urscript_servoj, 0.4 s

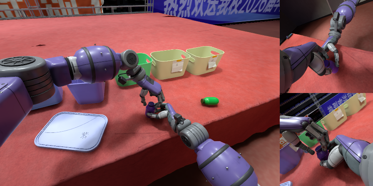R joints 59 22 -48 91 -152 24 -96, 589 64 41, 16 91 -39, 98 -17 0, 37, tips 18 20 124, 21 72 125, 4 71 126, -12 65 121. L joints 115 31 -94 70 118 -59 -57, 587 69 86, 0 1 -100, -8 100 1, 37, tips 15 -21 124, 24 -72 125, 6 -74 125, -10 -40 65. Torso joints 386. Camera 183 21 476, 76 19 -63, 24 -97 0
servoj([1.0241, 0.3840, -0.8319, 1.5922, -2.6607, 0.4181, -1.6734]) # right
rq_move(157) # right
set_thumb([0.018, 0.020, 0.124]) # right
set_index([0.021, 0.072, 0.125]) # right
set_middle([0.004, 0.071, 0.126]) # right
set_ring([-0.012, 0.065, 0.121]) # right
servoj([2.0024, 0.5473, -1.6407, 1.2290, 2.0595, -1.0310, -0.9889]) # left
rq_move(156) # left
set_thumb([0.015, -0.021, 0.124]) # left
set_index([0.024, -0.072, 0.125]) # left
set_middle([0.006, -0.074, 0.125]) # left
set_ring([-0.010, -0.040, 0.065]) # left
set_torso([0.386])

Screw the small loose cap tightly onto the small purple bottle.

servoj([1.0239, 0.3833, -0.8376, 1.5793, -2.6578, 0.4130, -1.6767]) # right
rq_move(196) # right
set_thumb([0.017, 0.060, 0.109]) # right
set_index([0.020, 0.050, 0.118]) # right
set_middle([0.004, 0.062, 0.123]) # right
set_ring([-0.012, 0.062, 0.120]) # right
servoj([2.1767, 0.6462, -1.9155, 1.5838, 1.5874, -0.6385, 0.0943]) # left
rq_move(158) # left
set_middle([0.006, -0.072, 0.125]) # left
set_ring([-0.010, -0.041, 0.066]) # left
set_torso([0.387])
